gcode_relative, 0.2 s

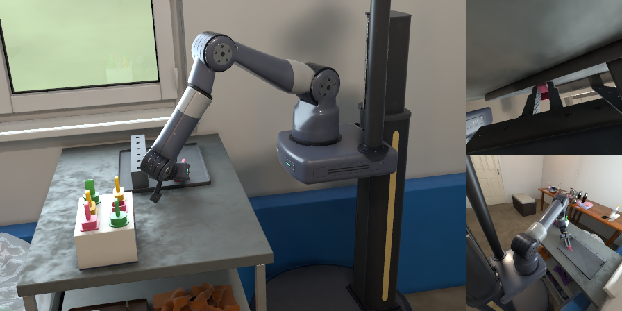R 496 -21 22, -31 -81 -51, 93 -36 0, 19. Base. Camera 619 1528 683, -18 -91 -36, -98 21 -4

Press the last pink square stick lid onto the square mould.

G91 G1 X1.0 Y0.8 Z13.5 A0.0 B0.0 C0.0 S0.0
